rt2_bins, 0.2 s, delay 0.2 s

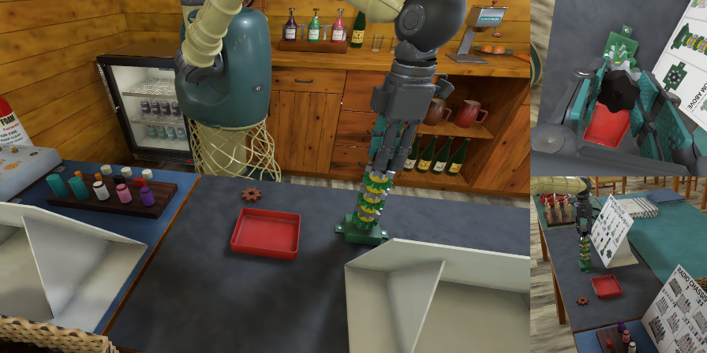R 925 -292 224, 1 1 -100, 69 -73 0, 37. Camera 1096 -759 500, -60 53 -60, 66 75 0

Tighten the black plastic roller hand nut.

0 128 128 128 128 128 128 129
